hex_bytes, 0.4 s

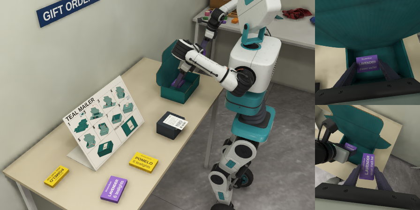R 266 893 1676, -30 95 7, 21 0 98, 51. L 137 1039 1570, -33 93 17, 48 1 88, 82. Base. Camera 1135, 0 62 79, 100 0 0

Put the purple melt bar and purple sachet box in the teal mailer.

800800800800800800ADF6EB809AC28008008006FD800800800
